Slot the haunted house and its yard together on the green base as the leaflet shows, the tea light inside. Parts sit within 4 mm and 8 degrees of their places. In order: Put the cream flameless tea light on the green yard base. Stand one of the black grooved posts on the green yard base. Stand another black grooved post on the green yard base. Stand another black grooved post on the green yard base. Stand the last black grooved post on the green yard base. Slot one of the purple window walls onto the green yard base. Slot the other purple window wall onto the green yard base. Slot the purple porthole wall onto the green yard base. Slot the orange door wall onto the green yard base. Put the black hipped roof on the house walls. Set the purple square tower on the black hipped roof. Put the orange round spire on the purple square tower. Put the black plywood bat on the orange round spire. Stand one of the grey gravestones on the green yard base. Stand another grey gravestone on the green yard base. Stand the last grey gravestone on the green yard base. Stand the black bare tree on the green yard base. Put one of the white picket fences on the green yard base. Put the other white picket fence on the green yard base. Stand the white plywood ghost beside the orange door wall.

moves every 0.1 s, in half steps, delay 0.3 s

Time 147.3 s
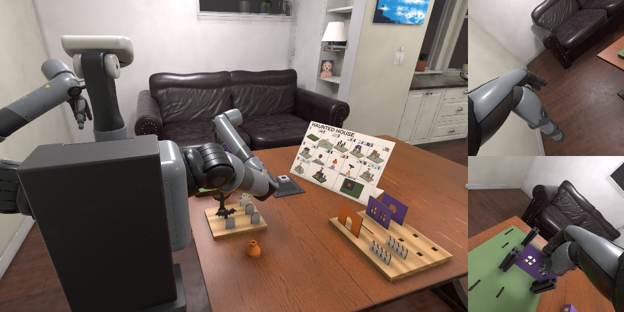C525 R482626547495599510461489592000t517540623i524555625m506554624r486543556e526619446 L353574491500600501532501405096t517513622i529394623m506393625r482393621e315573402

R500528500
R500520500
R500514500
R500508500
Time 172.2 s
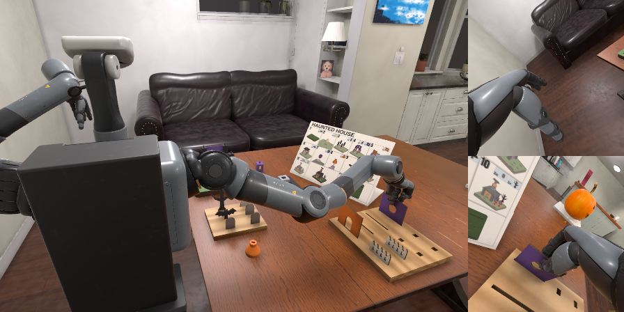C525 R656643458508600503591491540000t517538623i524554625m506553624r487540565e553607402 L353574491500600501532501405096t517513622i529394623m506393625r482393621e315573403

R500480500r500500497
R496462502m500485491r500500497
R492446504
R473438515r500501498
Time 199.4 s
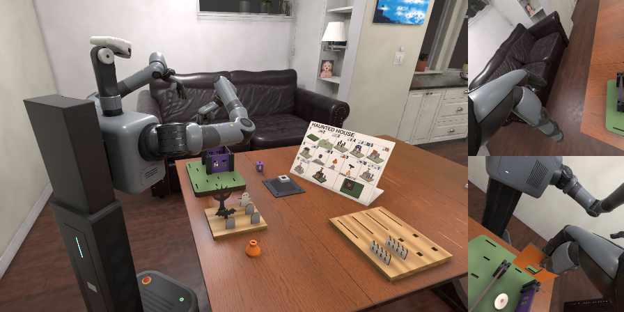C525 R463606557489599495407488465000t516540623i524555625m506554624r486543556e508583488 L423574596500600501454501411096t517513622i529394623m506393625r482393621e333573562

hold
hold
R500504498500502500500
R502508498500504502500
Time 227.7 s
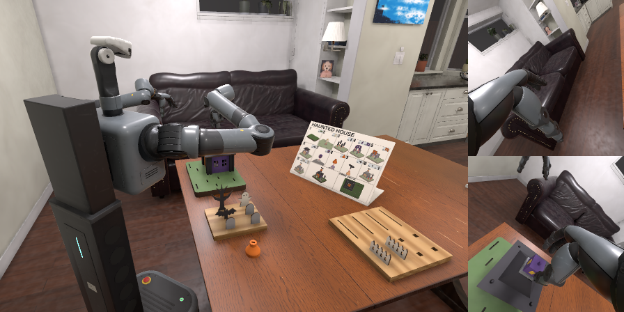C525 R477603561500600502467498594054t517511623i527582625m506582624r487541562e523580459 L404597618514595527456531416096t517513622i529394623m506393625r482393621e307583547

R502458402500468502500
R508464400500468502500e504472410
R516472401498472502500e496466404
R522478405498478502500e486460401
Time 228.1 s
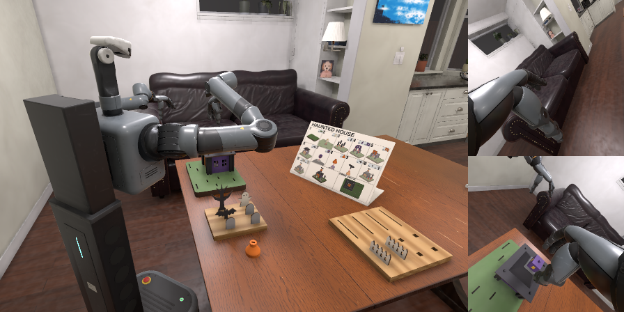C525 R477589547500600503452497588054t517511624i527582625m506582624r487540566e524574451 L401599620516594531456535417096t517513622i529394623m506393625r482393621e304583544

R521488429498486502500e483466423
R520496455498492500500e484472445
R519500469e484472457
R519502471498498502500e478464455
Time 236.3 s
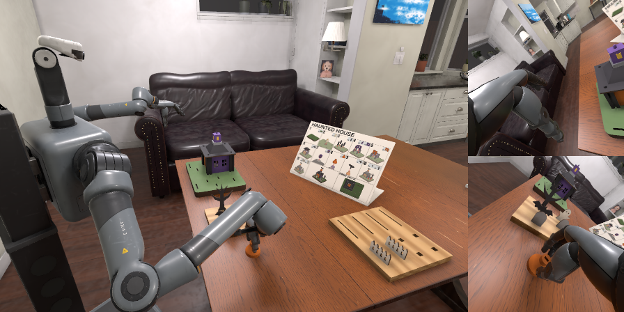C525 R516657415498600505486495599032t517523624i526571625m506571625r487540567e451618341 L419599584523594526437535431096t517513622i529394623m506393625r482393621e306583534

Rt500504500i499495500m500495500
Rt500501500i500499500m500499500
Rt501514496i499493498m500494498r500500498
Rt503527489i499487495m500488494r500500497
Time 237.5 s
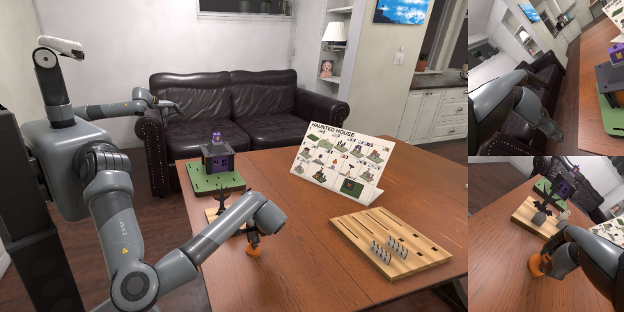C525 R516657415498600505486495599015t516532623i525563624m506564625r487540561e451618341 L419599584523594526437535431096t517513622i529394623m506393625r482393621e306583534

R500462502500502500500t504526490m500484493r500501498
R498444508500508500500t504524491i499486495m500485493
R493428522500512500500r500501499
R486420539500516500500r500502499
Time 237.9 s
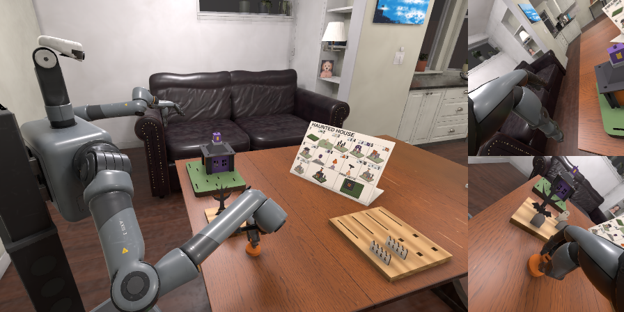C525 R516655415498600505486495599015t517532623i525563625m506564625r487541558e451617341 L419599584523594526437535431096t517513622i529394623m506393625r482393621e306583534

R483420557500516500500
R479424573502516500500t504526490
R476432583502516500500t504525490
R476438587502516500500t504526490
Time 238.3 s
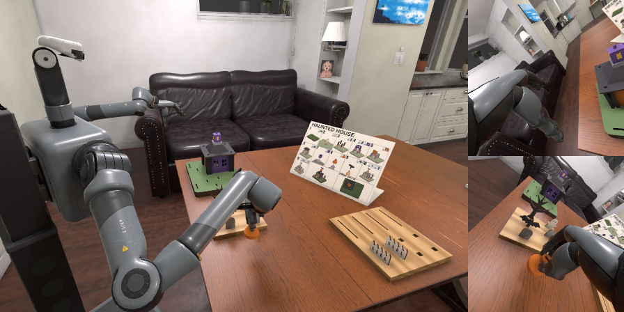C525 R514639421499600505496495600015t517532623i525563625m506564625r486543556e453615340 L419599584523594526437535431096t517513622i529394623m506393625r482393621e306583534

R474442591502516500500
R472448595502514498500t504529488i499484494m500483492
R472452599502514498500t505532486i499482493m500481491
R473454601502514500500t505534484i498481492m500480490
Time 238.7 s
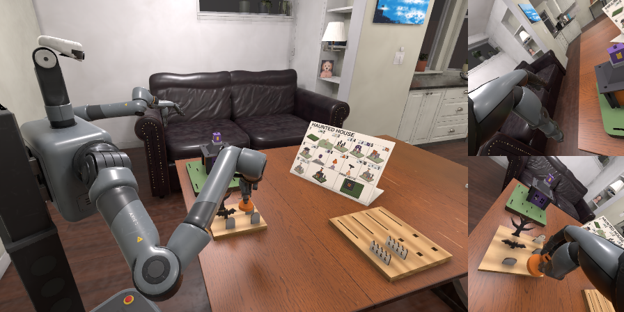C525 R510625439499600505508495600015t517532623i525563625m506564625r486543556e462611344 L419599584523594526437535431096t517513622i529394623m506393625r482393621e306583534

R473456601502514500500
R472460599502514498500
R472464599504514498500
R471466601504514500500
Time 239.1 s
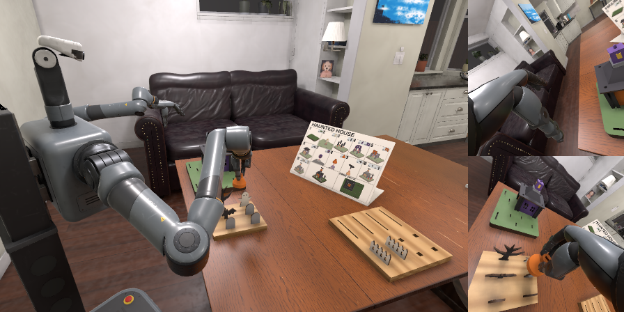C525 R504615461501600505518495598014t517532623i525562624m506564625r486543556e476602353 L419599584523594526437535431096t517513622i529394623m506393625r482393621e306583534

R471468601502514500500
R471470603502514500500
R471472603502514500500
R469472603502514498500
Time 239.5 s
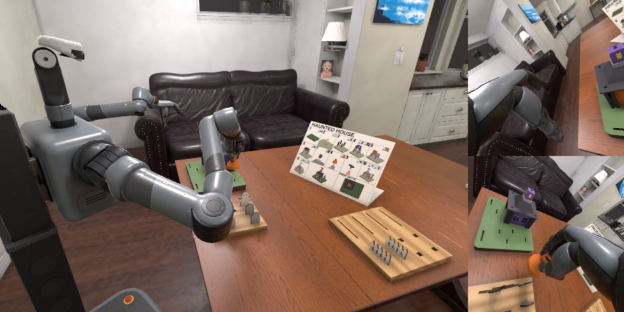C525 R498607482502600505528495596014t516532623i525562624m506564625r486543556e488594369 L419599583523594526437535431096t517513622i529394623m506393625r482393621e306583534

R467474603502514498500
R467476603502514498500
R469478605502514498500
R469478605502514500500
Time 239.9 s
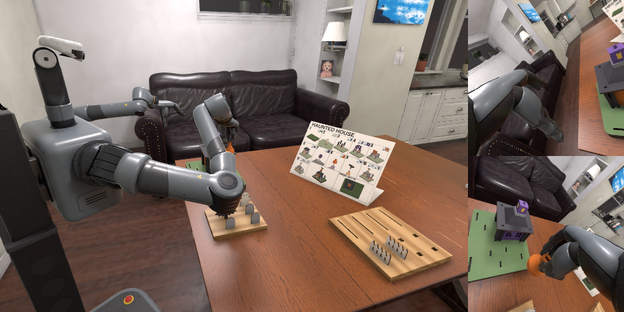C525 R492601504503600505539494592014t516532623i525562624m506564625r486543556e494593395 L419599584523594526437535431096t517513622i529394623m506393625r482393621e306583534

R469480605502514500500
R467482607502514498500
R467486603500516498500
R469488601500516498500
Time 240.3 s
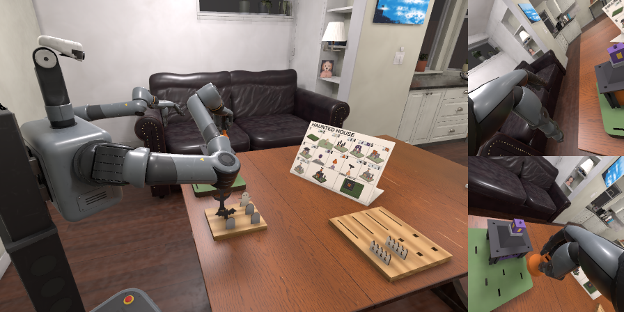C525 R486596526504600505548494587014t516532623i525562624m506564625r486543556e492589419 L419599584523594526437535431096t517513622i529394623m506393625r482393621e306583534

R472490595502516498500t507533485i499482493
R472494585502516498500
R479502567502514498500
R484514549502514498500
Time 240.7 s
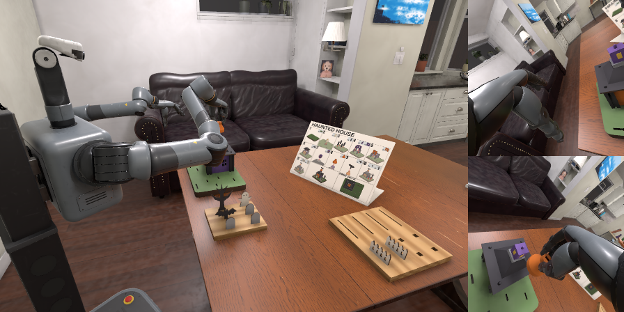C525 R480593548505600504558493581014t516532623i525562624m506564625r486543556e482582441 L419599584523594526437535431096t517513622i529394623m506393625r482393621e306583534

R491524532502510500500
R495528514
R500522502t504531487i499483494m500482491
Rt503524491i499487496m500485493
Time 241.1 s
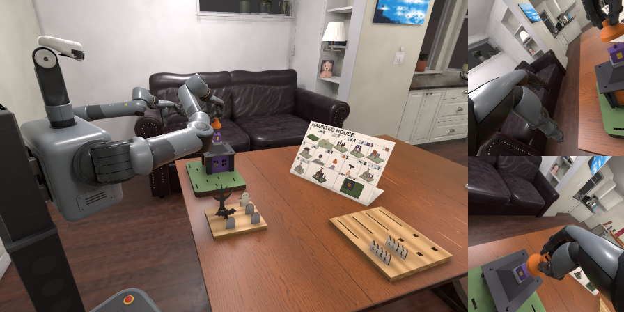C525 R476594561507600504567492574014t518532623i525562624m506563625r486543556e470577454 L419599584523594526437535431096t517513622i529394623m506393625r482393621e306583534

hold
hold
R500502498500502498500
R502504496498504496500
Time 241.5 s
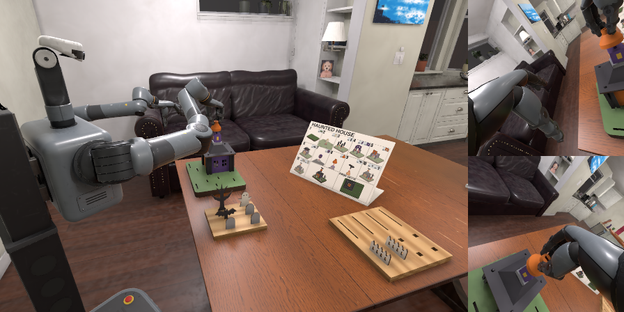C525 R476597562507600505568492573015t518532623i525563625m506563625r486543556e469579456 L419599584523594526437535431096t517513622i529394623m506393625r482393621e306583534

R502504496498502496500
R502504496498502496500
R502508496
R500512498e504500496
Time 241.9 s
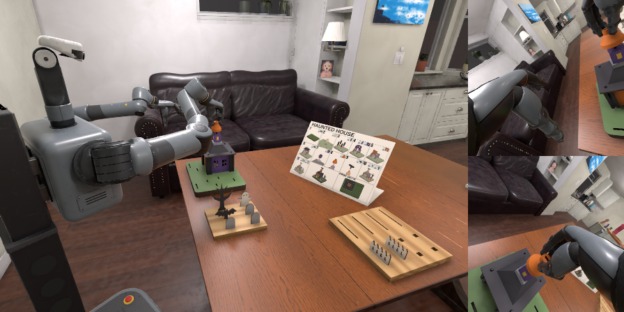C525 R476598562508600504569491572015t518532623i525563625m506563625r486543556e469579455 L419599584523594526437535431096t517513622i529394623m506393625r482393621e306583534

R500512500
R500510500
hold
R500502500
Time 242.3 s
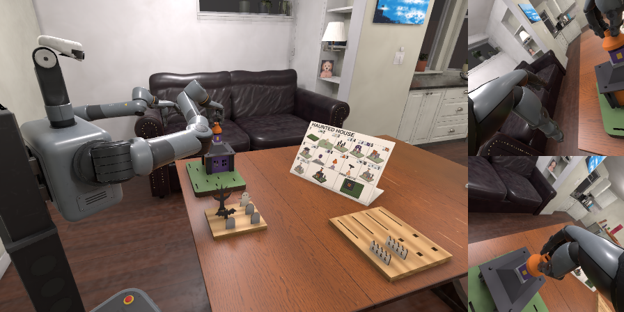C525 R476600561510599503569491572015t518532623i525563625m506563625r486543556e469579455 L419599584523594526437535431096t517513622i529394623m506393625r482393621e306583534

hold
Rt502524491
hold
R500504500
R500506500
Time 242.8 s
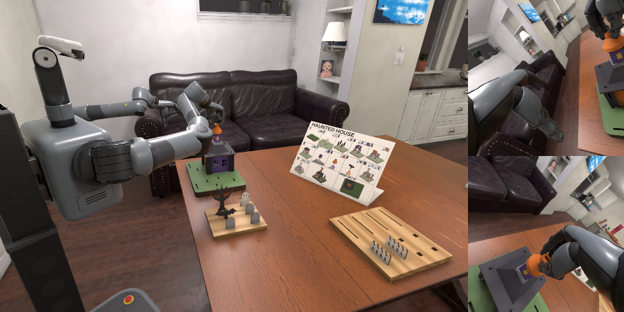C525 R476601561510599503569491572015t518532623i525563625m506563625r486543556e469580455 L419599584523594526437535431096t517513622i529394623m506393625r482393621e306583534

R500508498
R500506498500498500500
hold
R500502500
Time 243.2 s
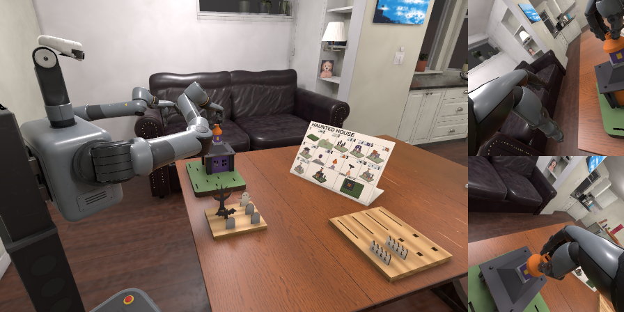C525 R476602561510599503569491572015t517532623i525563625m506563625r486543556e469580455 L419599584523594526437535431096t517513622i529394623m506393625r482393621e306583534

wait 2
R500500500t501512497i500493498m500492497
Rt501500500i500499500m500499500
R500498500t500499500i500501500m500501500
Rt500499500i500502500m500502500
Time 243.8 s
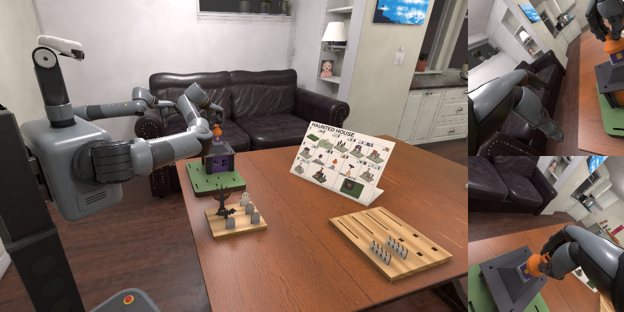C525 R476602561510599503568491572015t517531623i525562625m506563625r486543556e470580455 L419599584523594526437535431096t517513622i529394623m506393625r482393621e306583534

Rt500499500i500502500m500502500
R500498500t500498500i500503500m500503500
R500488500t500492499i501508499m500508499r500498504
R500476498t500490500i501510500m500509500r500497506
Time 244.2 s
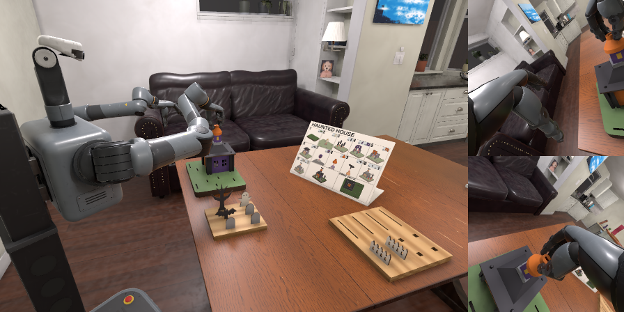C525 R476602561510599503568491572020t517529624i525565625m506565625r486543556e470580455 L419599584523594526437535431096t517513622i529394623m506393625r482393621e306583534

R500466492500494500500m500507500r500498507
R503464478500486500500i500503500m500503500r500499506
R510476448500478500500r500500504
R516492419500472502500r500500503
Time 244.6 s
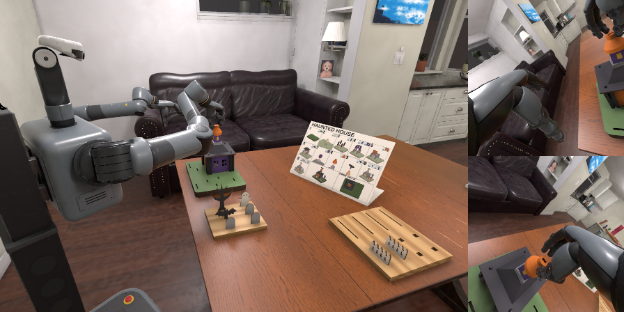C525 R476599561510599503568491573036t517521623i526573625m506574625r487541561e470579455 L419599584523594526437535431096t517513622i529394623m506393625r482393621e306583534

R520502403500470502500e572534405
R519508397500470502500
R517512395500470502500
R513514398500472502500
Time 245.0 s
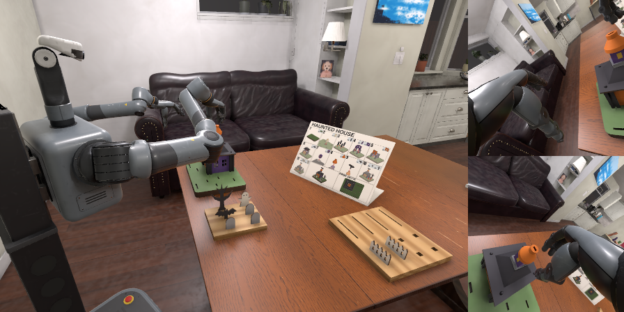C525 R478595549509599506554491583040t517518624i526575625m506575625r487540566e479582445 L419599584523594526437535431096t517513622i529394623m506393625r482393621e305583534

R515516397498474502500
R515518399498474502500
R515520399498474502500
R513524398498474502500
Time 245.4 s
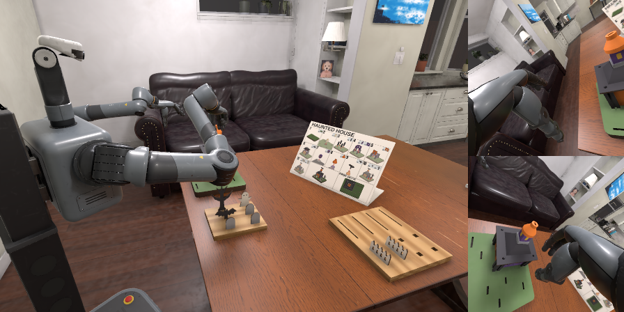C525 R482597527507599509535490593040t517518624i526575625m506575625r487540567e491589423 L419599584524594526437535431096t517513622i529394623m506393625r482393621e306583534

R515526397498474502500
R517528399498474502500
R517532399498474504500
R515534399498474504500
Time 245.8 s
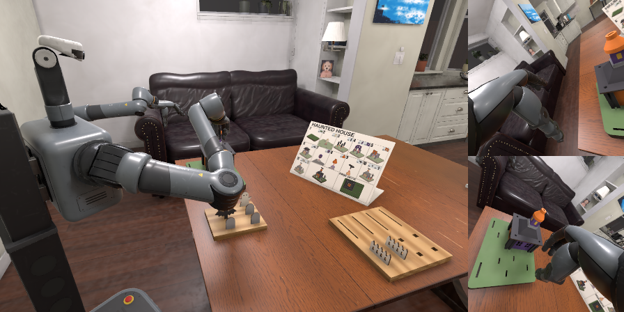C525 R484601505504599510517490598040t517518624i526575625m506575625r487540567e494594399 L419599584524594526437535431096t517513622i529394623m506393625r482393621e306583534

R514538401498474502500
R516542403498474502500
R516548407498474502500
R516554411498472502500
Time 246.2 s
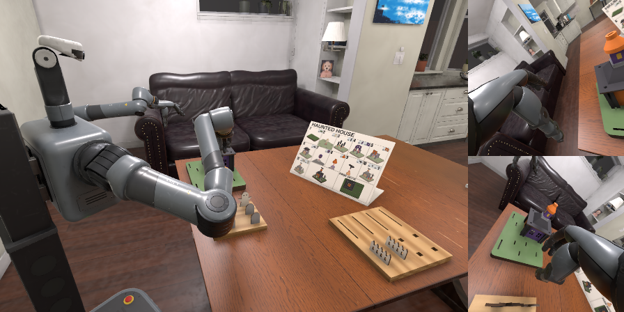C525 R487608483501599510498490599040t517518624i526575625m506575625r487540567e490594374 L419599584524594526437535431096t517513622i529394623m506393625r482393621e306583534

R516562417498470502500
R513572429498470502500
R508578450498474502500
R505578474498480502500
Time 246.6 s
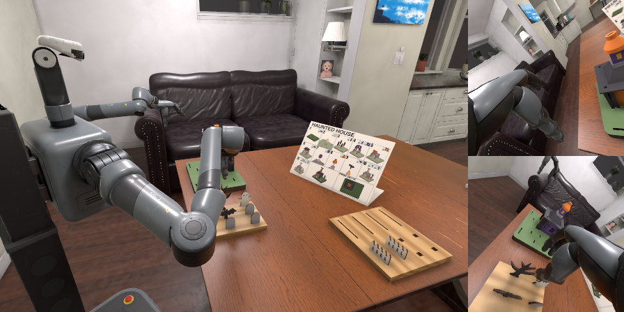C525 R490618464498599510478490597040t517518624i526575625m506575625r487540567e479597355 L419599584524594526437535431096t517513622i529394623m506393625r482393621e306583534

R502572490498488502500
R502562496
R500548498
R500534500
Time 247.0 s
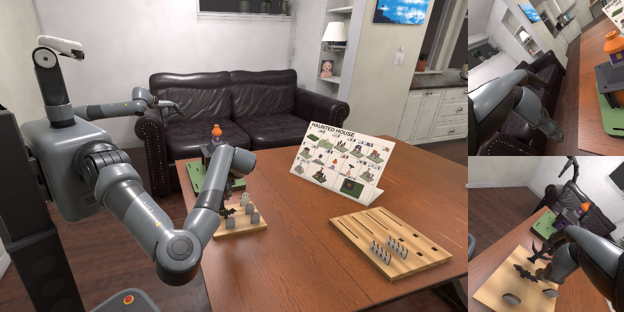C525 R492635455495599510462489592040t517518624i526575625m506575625r487540567e472604349 L419599584523594526437535431096t517513622i529394623m506393625r482393621e306583534

R500520500
hold
hold
hold
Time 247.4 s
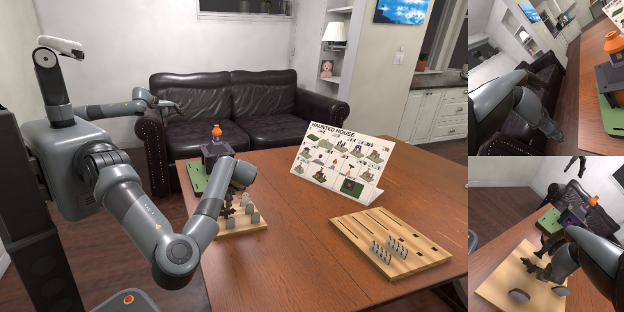C525 R492644455495599509461490592040t517518624i526575625m506575625r487540567e470607349 L419599584523594526437535431096t517513622i529394623m506393625r482393621e306583534

R500506496500502500500t500506500i499495500m500494500
R502516492t500511500i499489500m500489500
R502526494t500505499i500498499m500498499
R500534498t501516496i499493498m500493497r500500498
R500538500t500502500i500496500m500496500r500500501
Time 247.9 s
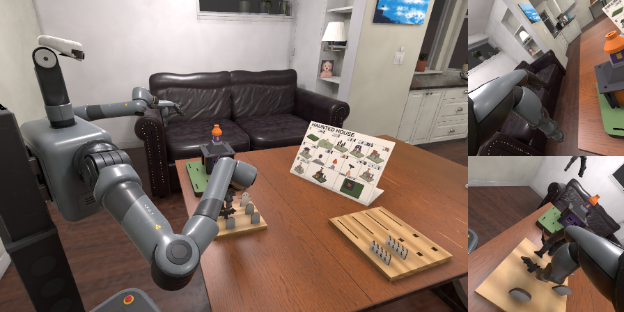C525 R492645454495599509462490592038t517519624i526574625m506574625r487540567e470608349 L419599584523594526437535431096t517513622i529394623m506393625r482393621e306583534

R500538500i500498501m500497501r500500501
R500522500t499497502i500499501m500498501r500500501
Rt501509498i500496499m500495499r500500499
Rt500501500i500499500m500499500r500500499
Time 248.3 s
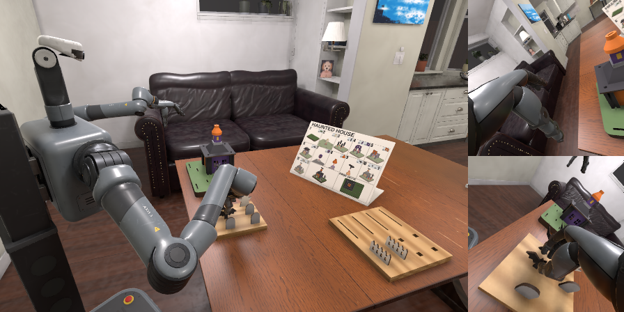C525 R492652453495599509462490592016t518533622i525565624m506565623r487540566e468610349 L419599584523594526437535431096t517513622i529394623m506393625r482393621e306583534

Rt500507498i500496499m500497499
Rt499498501i500500501m500499501r500500501
R500500500t500501501i500497501m500496501
Ri500497501
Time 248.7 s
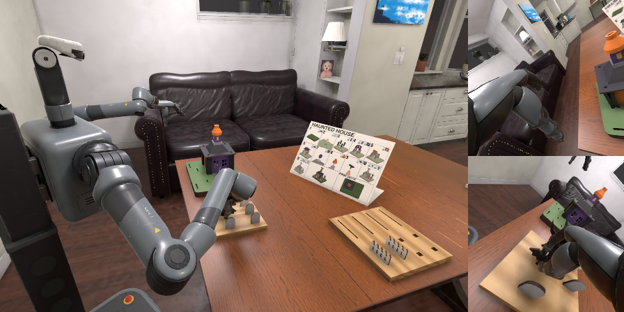C525 R492655453495599509462490592011t518534622i525562624m506562624r487540566e468611349 L419599584523594526437535431096t517513622i529394623m506393625r482393621e306583534

Rt500503501i499494500m500495500
Rt500504500i499493499m500494499
Rt500505500i499493500m500494500
Rt500502500i500496500m500498500
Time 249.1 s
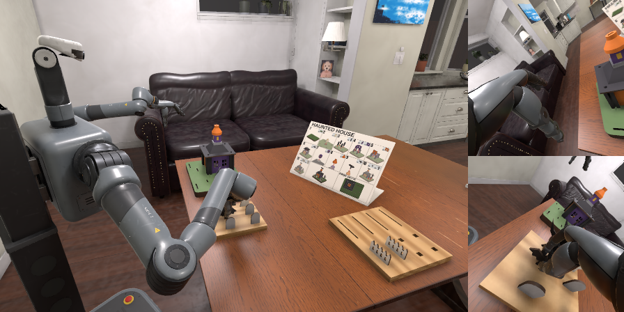C525 R492655453495599509462490592009t517534623i525560625m506559625r487540567e468611349 L419599584523594526437535431096t517513622i529394623m506393625r482393621e306583534

Rt501514495i500494497m500495497r500500498
Rt503528487i499488493m500489493r500500497
Rt505536480i499482490m500485490r500500497
Rt505533482r500500497
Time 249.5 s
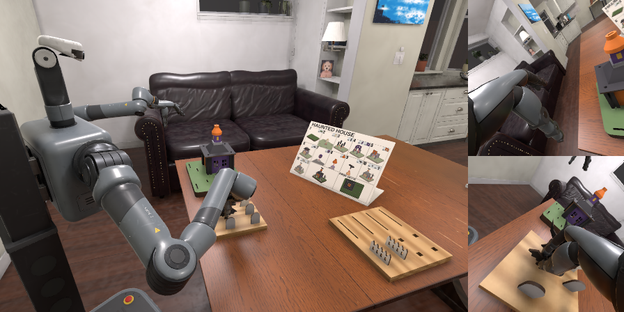C525 R492654453495599509462490592002t517536624i524555626m506554625r487540567e468611349 L419599584523594526437535431096t517513622i529394623m506393625r482393621e306583534

R500498500i498480491m500483490r500500497
R500486500r500500497
R500470500r500500497
R500450500
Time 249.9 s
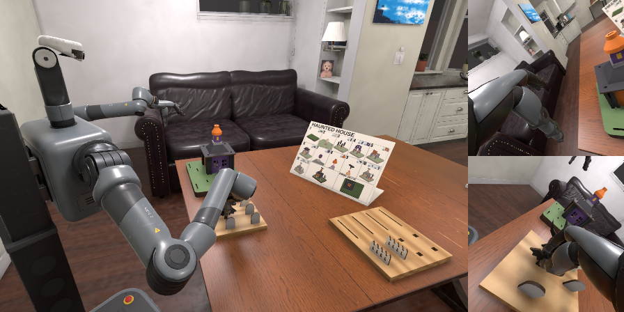C525 R492655453495599509462490592000t516540623i524555624m506554624r487540564e468611349 L419599584523594526437535431096t517513622i529394623m506393625r482393621e306583534

R498432500500502500500r500501497
R498414504498510500500
R498402508498518500500
R495396520500526500500r500501499
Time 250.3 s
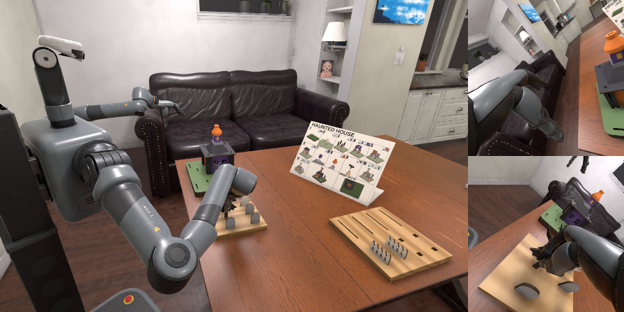C525 R492649454495599509462490592000t516540623i524555625m506554624r487540560e468609349 L419599584523594526437535431096t517513622i529394623m506393625r482393621e306583534

R492398536500532500500
R490402552500534500500
R489408566500534500500e551438534
R489418576500534500500
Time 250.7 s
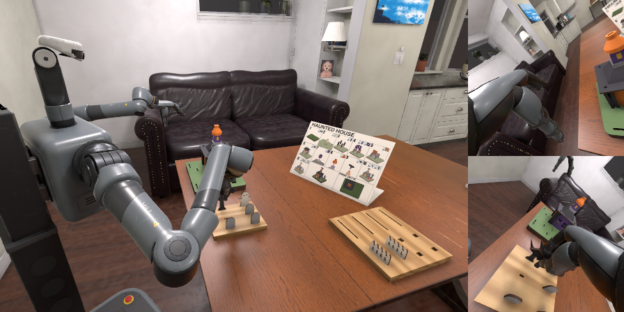C525 R492628456497600509474491596000t516540623i524555625m506554624r487542558e472603348 L419599584523594526437535431096t517513622i529394623m506393625r482393621e306583534

R488424582500534500500e555438567
R488432586502532500500e552466588
R486436591502532500500e549482604
R486442597502532500500e543490618
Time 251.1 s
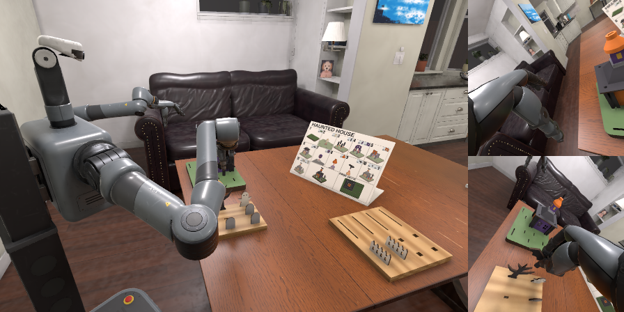C525 R490609469499600508499492600000t516540623i524555625m506554624r487542557e482590357 L419599584523594526437535431096t517513622i529394623m506393625r482393621e306583534

R486446599502532500500
R481454601500532498500
R481458601500532498500
R481462605500532498500
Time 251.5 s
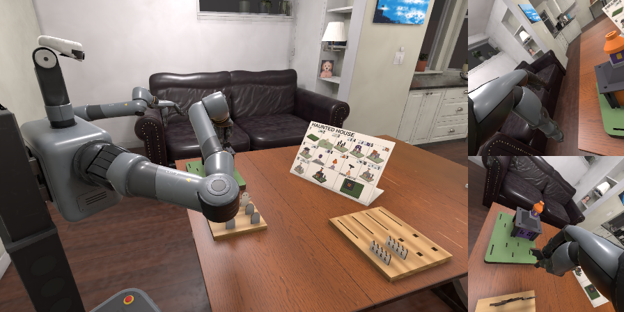C525 R487595488502600507523492597000t516540623i524555625m506554624r487542557e493584378 L419598584523594526437535431096t517513622i529394623m506393625r482393621e306583534

R481468605500532500500
R481472607500532500500
R481474607500532498500
R481480607500534498500t506532483i498479490r500501499
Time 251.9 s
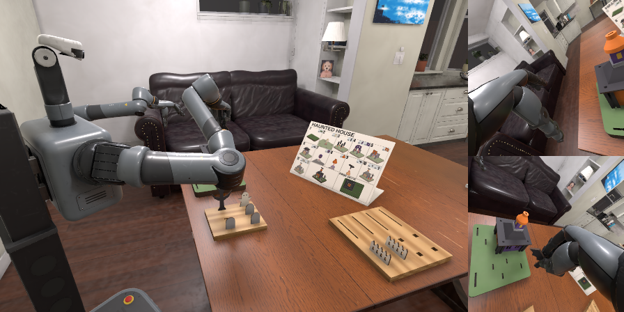C525 R484585510504600506545493589000t516540623i524555625m506554624r487542557e496580407 L419599584523594526437535431096t517513622i529394623m506393625r482393621e306583534

R479486609500536498500
R479494609500536500500
R481500607500536500500
R484510595500536498500
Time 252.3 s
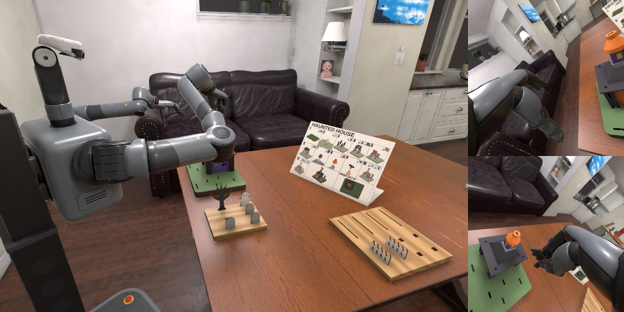C525 R481579533505600504566494575000t516540623i524555625m506554624r486542557e488572433 L419599584523594526437535431096t517513622i529394623m506393625r482393621e306583534

R486522579500534498500
R490534554502530498500
R493544530502524498500
R497542512500514498500
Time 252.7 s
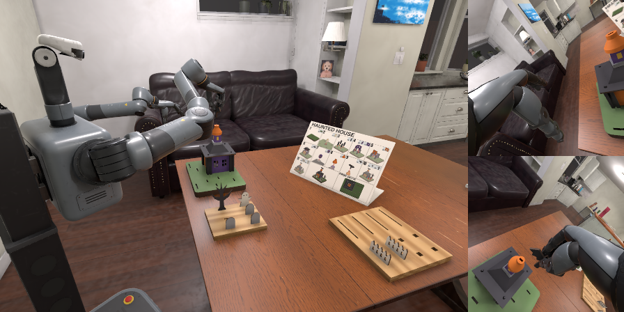C525 R477578555506600501584494554000t517540623i524555625m506554624r486543556e468564456 L419599584523594526437535431096t517513622i529394623m506393625r482393621e306583534

R500532504
R500518500
hold
hold
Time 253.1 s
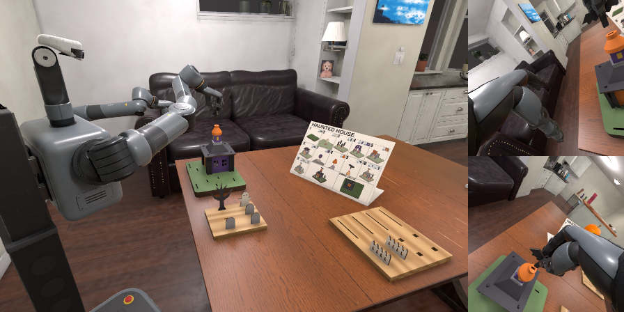C525 R476586563507600500592493539000t517540623i524555625m506554624r486543556e455564464 L419599584523594526437535431096t517513622i529394623m506393625r482393621e306583534

hold
R502502498
R504506496502498496500
R502506494
R502506494502498496500
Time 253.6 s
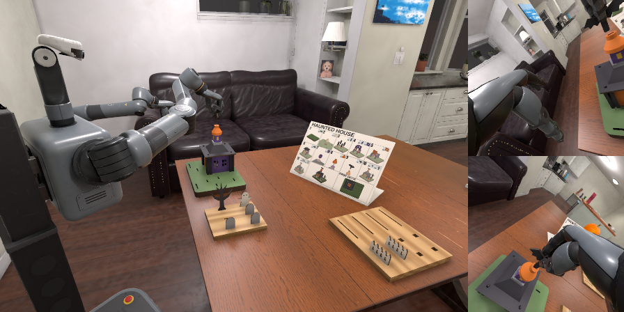C525 R476588563508600500592493538000t517540623i524555625m506554624r486543556e455565464 L419599584523594526437535431096t517513622i529394623m506393625r482393621e306583534

R502508496
R500510498
R500512500
R500512500t506531484
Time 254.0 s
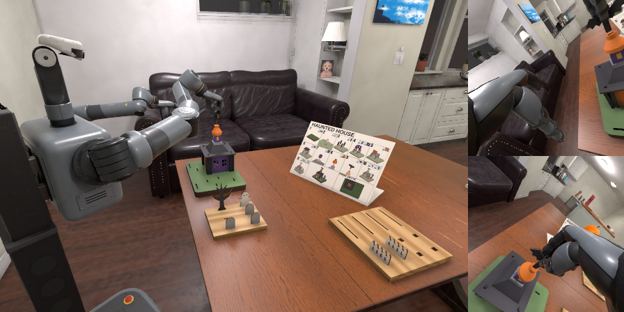C525 R477589562510599502591490539000t517540623i524555625m506554624r486543556e459567462 L419599584523594526437535431096t517513622i529394623m506393625r482393621e306583534

hold
hold
hold
R502492500
